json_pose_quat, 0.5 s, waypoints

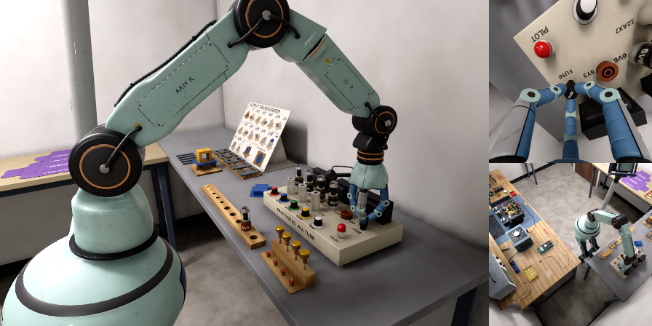R 539 -98 95, -1 -1 -100, 86 51 -1, 16, tips 0 -15 147, 15 7 146, -13 8 146. Base. Camera -5 -586 493, 38 86 -33, 91 -42 -5
{"arm": {"position": [0.539, -0.098, 0.095], "rotation": [0.001, -0.495, -0.869, 0.004], "gripper": 0.016, "thumb": [0.000, -0.015, 0.147], "index": [0.015, 0.007, 0.146], "middle": [-0.013, 0.008, 0.146]}, "base": [0.000, 0.000, 0.000]}

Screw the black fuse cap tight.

{"arm": {"position": [0.540, -0.098, 0.095], "rotation": [-0.001, -0.880, -0.476, 0.003], "gripper": 0.001, "thumb": [0.000, 0.001, 0.139], "index": [-0.006, -0.003, 0.134], "middle": [0.006, -0.004, 0.134]}}
